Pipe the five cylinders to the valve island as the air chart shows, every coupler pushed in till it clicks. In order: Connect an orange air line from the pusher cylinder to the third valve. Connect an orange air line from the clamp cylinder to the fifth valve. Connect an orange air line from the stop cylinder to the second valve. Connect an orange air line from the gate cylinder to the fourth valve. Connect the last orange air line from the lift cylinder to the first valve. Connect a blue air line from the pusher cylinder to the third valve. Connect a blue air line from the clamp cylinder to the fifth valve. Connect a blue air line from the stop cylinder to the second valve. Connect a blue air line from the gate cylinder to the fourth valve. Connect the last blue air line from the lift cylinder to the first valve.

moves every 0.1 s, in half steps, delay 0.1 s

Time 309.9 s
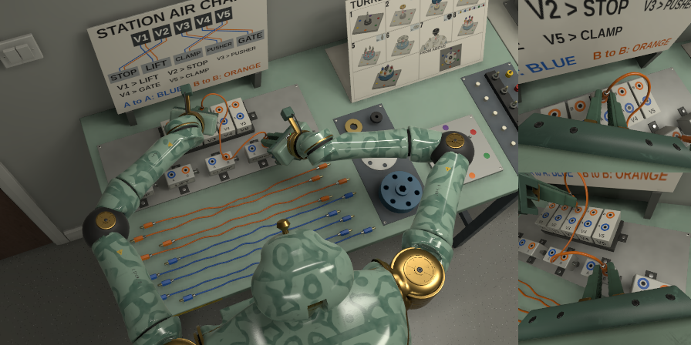C567 R514846419446572544563500577011e615794387 L472846438511573568599501484012e432790338

R501512498 L501510498
R501510498 L501510498
hold
R501506498
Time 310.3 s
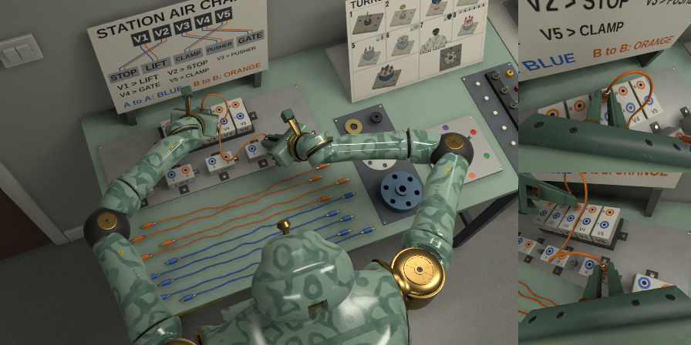C567 R514848419446571544563500577011e615796387 L472848438511572568599501484012e432792338

L500506500
hold
hold
R499512497 L501512498
R499520497 L501520498
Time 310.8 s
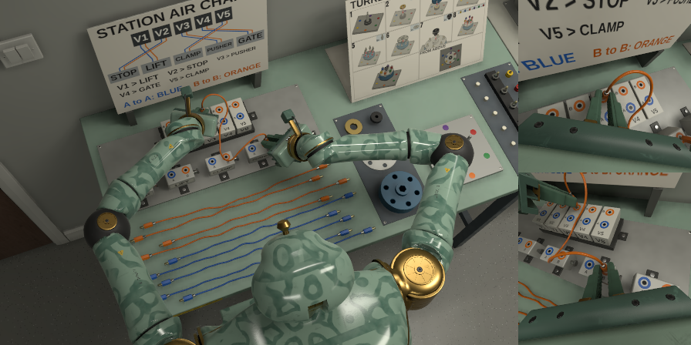C567 R514848419445571544563500577011e615796386 L472848438511572568599501484012e432792338

R499524497 L500526500
R499528497 L500530500
L500528500
R499516497 L500518500
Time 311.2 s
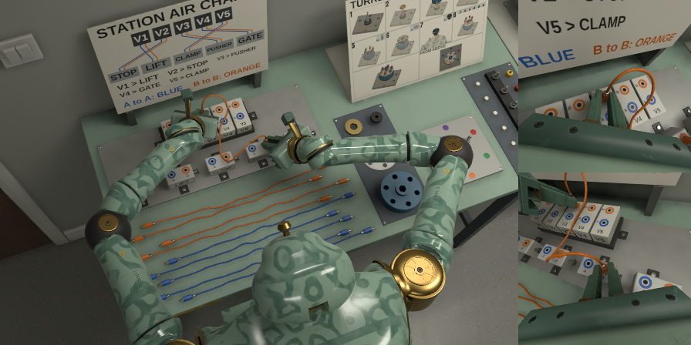C567 R514850419445570546564500577012e615798386 L472850438511571569599501484012e432794338

R499506497 L500508500
R499496497 L500498500
R499492497 L501494498
hold
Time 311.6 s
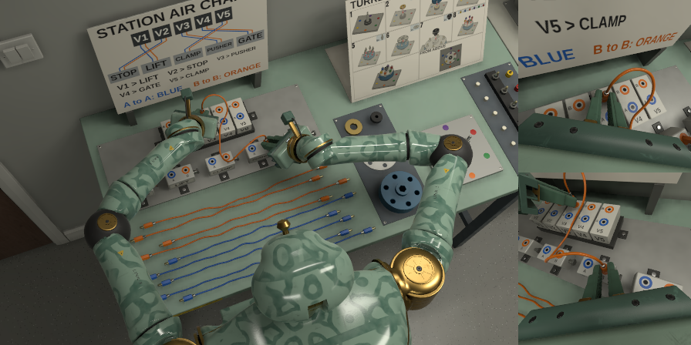C567 R514850419446571544563500577011e615797386 L472850438511572568599501484012e432793338

hold
R501498498500500500500
hold
hold
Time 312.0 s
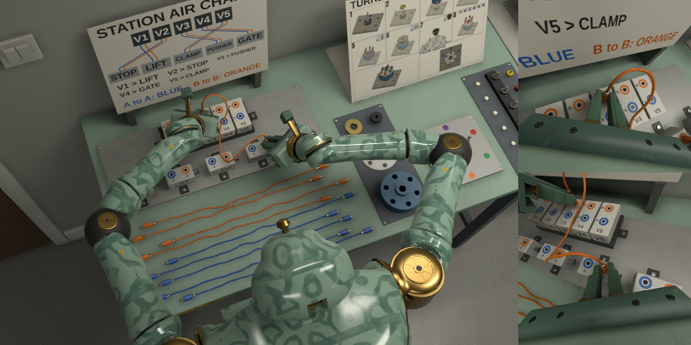C567 R514850419446572543563500577011e614797387 L472850438510573568599501484012e432793338

hold
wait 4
R501498498500500500510 L501494498502500501510
hold
hold
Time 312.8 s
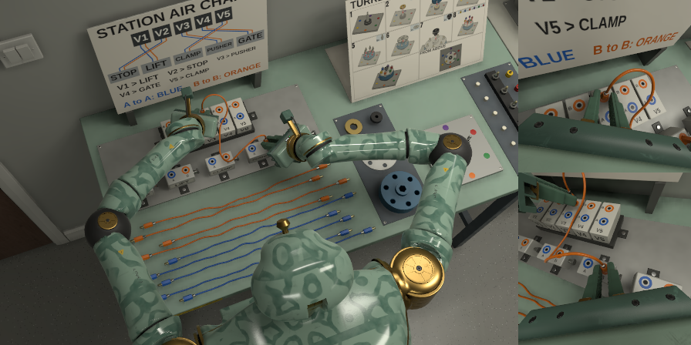C567 R514850419446572543563501577020e614797387 L472849438510573568599501484022e432792339

R501496496 L497500492
R504490495501500503500 L496492481
R511480489 L493480463498500499500
R517474483500500500500 L490468443497502501500
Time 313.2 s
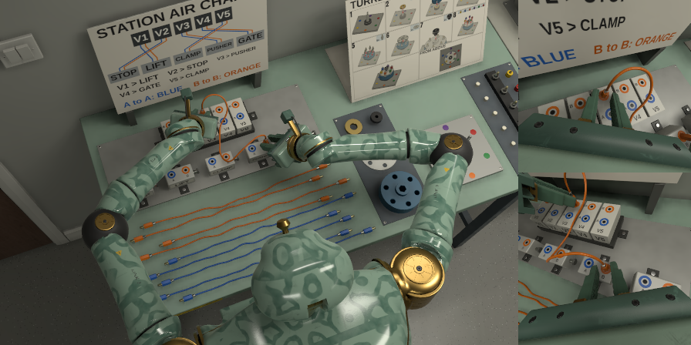C567 R514849418446572544563501577021e615796386 L472848436510573568599501484022e430792337

R523470479497494492500 L488462425493506502500
R526470476491488486500 L487462411483512504500
R529476475483482476500 L486470407471518508500
R531486475479476466500 L488478410462526511500
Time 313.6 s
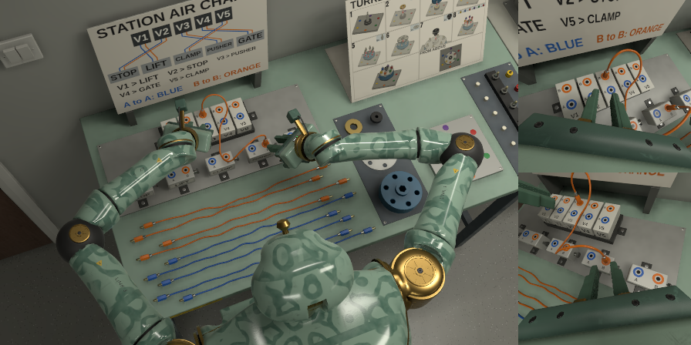C567 R519843414448576539560500580021e619791385 L469841421512576563598502479022e420785329

R534498479475470458500 L491484413456532515500
R536506479475466454500 L490488415450536519500
R538510480478466451500 L485494417448536523500
R541512483481466450500 L481498420449536526500
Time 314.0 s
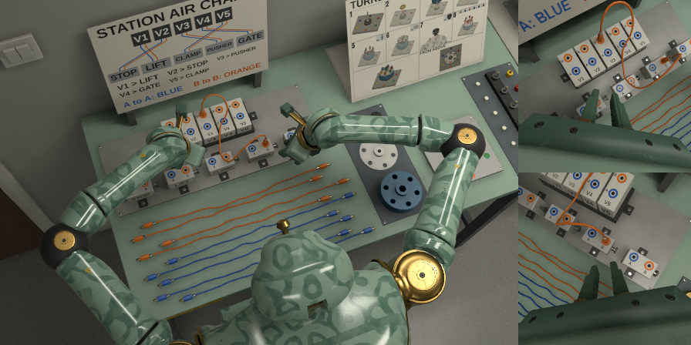C567 R526842409466593516542499591021e616783386 L466837403513593534591502459022e417776325

R542512486484464447500 L474506423452538531500e530468518
R543512489487464446497 L468514428455538534500e534470522
R544510491491466445500 L460522431458536537500
R544508491496466445500 L456528436460536538500
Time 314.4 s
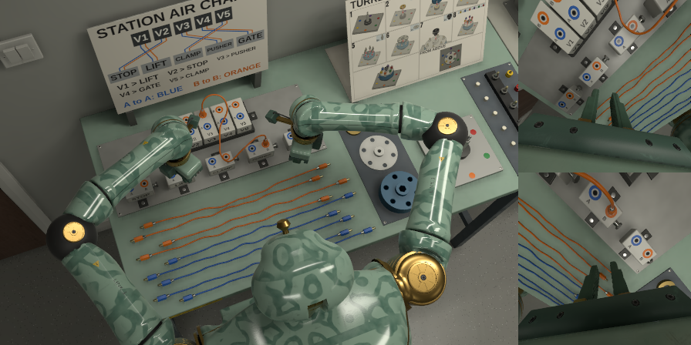C567 R535845406501600500516499599020e604777390 L461838386497600499576502435022e422769328

R543506493500466444500 L452530441463536541500
R543506495503464443500 L451532443466536545500
R537508497506466445500 L454532448469534546500
R532510501509468448500 L456534453472534545500
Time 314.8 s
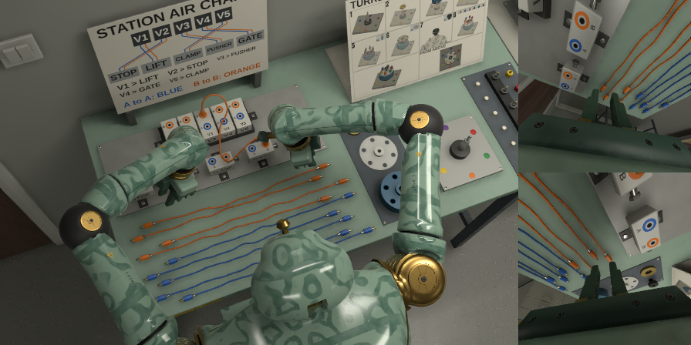C567 R544847405540592505490499600018e590773391 L451844374465591478556501417022e428768333

R525516503508472456500 L463536462478530541500
R516520502509476465500 L474536473483524532500
R508522501507484477500 L485532483490516522500
R504520501505492487500 L493526491495508513500
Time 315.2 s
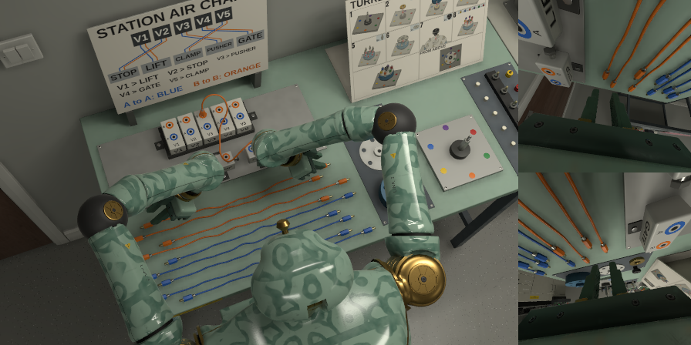C567 R550851405564574521469499595018e576773391 L443851366435572475536500407022e435771338

R503516499502496494500 L497518497498504506500
R501508498 L501510498
L501504498
hold
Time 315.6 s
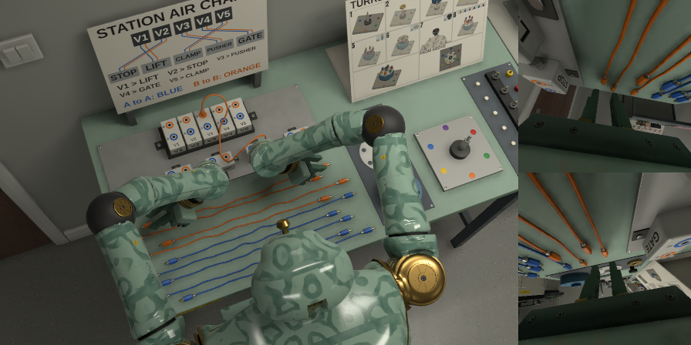C567 R550855405568569525465500594018e572775391 L442856365430568476532499405022e437774340

R500500500
hold
R501500498
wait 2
R503510503 L496508500500498500500
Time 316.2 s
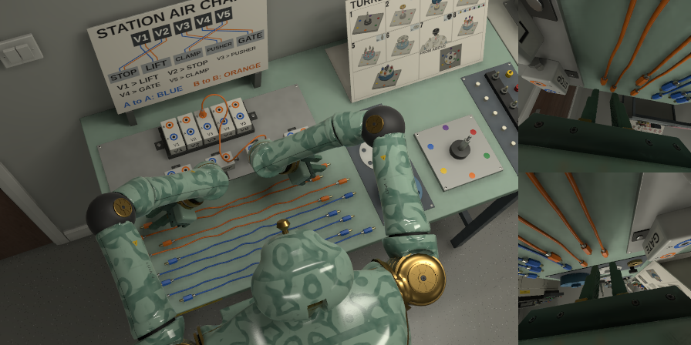C567 R550855405568569525465499594018e572775391 L442856365430568476532499405022e437774340

R509524510 L490522503502494501500
R511532511 L488530504502494501500
R508528507 L493528502500496500500
R504522501 L498522499
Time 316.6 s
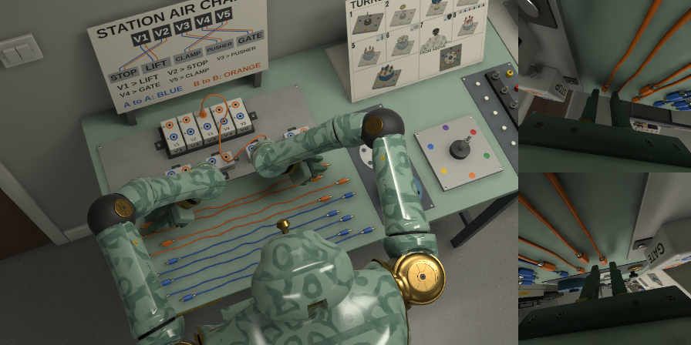C567 R552860407568569525466500594018e573779392 L440861365431568474535500406022e437777340

R500516500 L501516498
R500510500 L500510500
hold
hold
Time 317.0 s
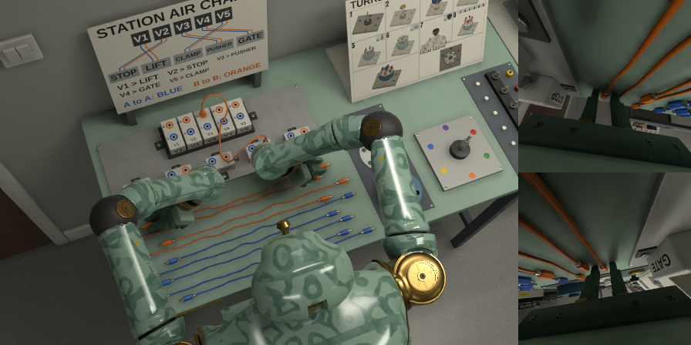C567 R552863407568569525466499594018e573782392 L440864365431568474536500407021e437780341

R500504500500500500481 L501502498500500500478
hold
hold
L500502500
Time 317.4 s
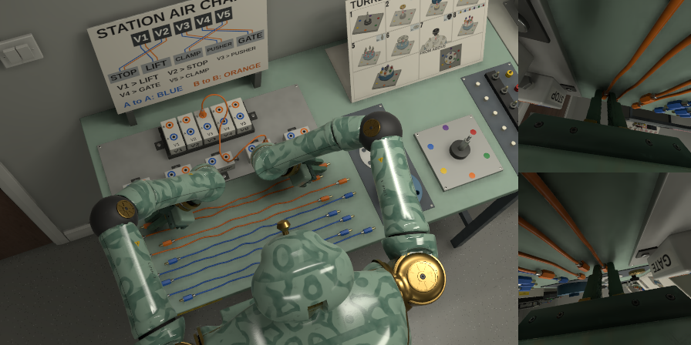C567 R552863407568569525466500594012e573782392 L440864365431567474536500407012e437780341

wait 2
R496492499499500504500 L506492502501498498500
R490480498497502507500 L511480504502496494500
R480462501496508516500 L521464508508490486500
R471450502493514523500 L530456511511484476500
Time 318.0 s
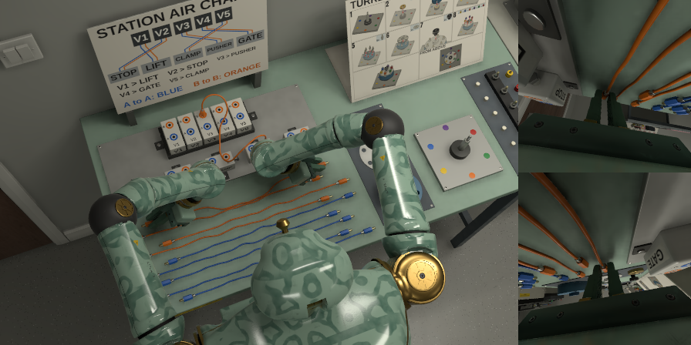C567 R550860407566572523467500594011e574781392 L442861366434570473538500407012e437779341

R460444510491520535500 L542456520517476468500
R452444518489526545500 L549458528521470461500
R449446526491528550500 L554460533527468457500
R447446531493530553500 L555464536532466455500
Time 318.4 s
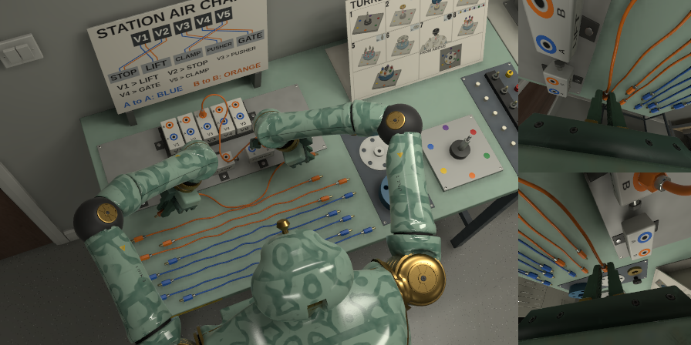C567 R541848410545589509483499599011e581774391 L451852371459587474555502416010e432772336

R445448532496528554500 L555464540534464457500
R443450536498528555500 L554464542537464461500
R442456540502530556500 L556464545540464462500
R439464543504530555500 L555466547543466465500
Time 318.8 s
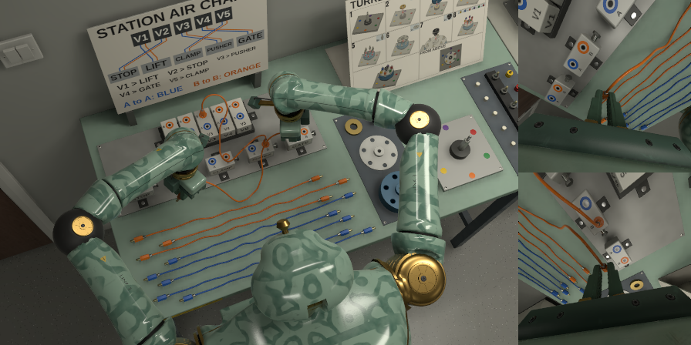C567 R529837418508600500505500600011e590773391 L463844380492599493575502434010e424771330

R434476550509530555500 L554474549546466469500
R431488553512528554500 L553482551548466469500
R429496556515528555500 L555488553549464474500
R429502556518530554500 L553494552549464478500e495526502
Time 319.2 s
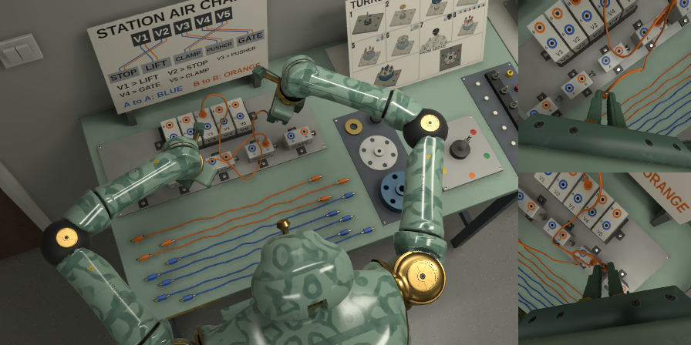C567 R515832429469595508527500596011e596779391 L474840391512595528590502457010e418772326

R434506556520528548500 L553500551548468482500
R437510553518524541500 L548506548544472485500
R445518543515518534500 L539514543537478488500
R455526532512512524500 L529522535526486493500
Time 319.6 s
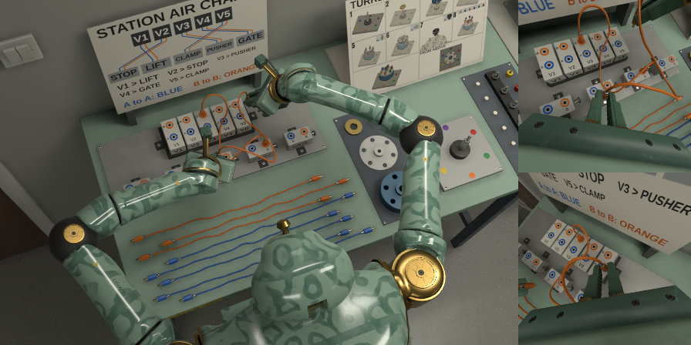C567 R501833441444578527545501589011e596788392 L485840402512579560598501479010e420778329

R469530518508508512500 L520526525514492497500
R479530509 L510528519
R488524504 L504522512
R492514503 L502514507
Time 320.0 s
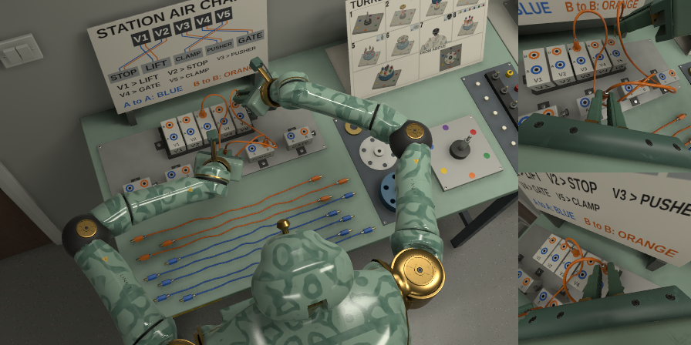C567 R495839446439572534549501587011e592794392 L488846408510573567599501484010e423786333

R496506500 L503506503
R496502499499500502500 L502502501
L500500500
hold
